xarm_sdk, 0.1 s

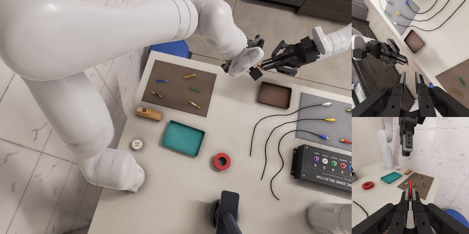R 501 -57 166, -42 88 -21, 90 44 5, 5. L 445 28 252, 29 -48 -83, -57 61 -55, 20. Camera 27 162 903, 30 6 -95, 20 -98 0
right.set_servo_cartesian([501.1, -57.0, 166.5, 167.5, -77.9, 128.3])
right.set_gripper_position(47)
left.set_servo_cartesian([445.3, 28.1, 252.0, -146.4, -5.6, -140.9])
left.set_gripper_position(200)

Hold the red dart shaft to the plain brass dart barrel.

right.set_servo_cartesian([495.4, -66.4, 180.0, 159.1, -80.6, 137.7])
right.set_gripper_position(1)
left.set_servo_cartesian([459.0, -0.9, 234.6, -142.5, 1.4, -150.7])
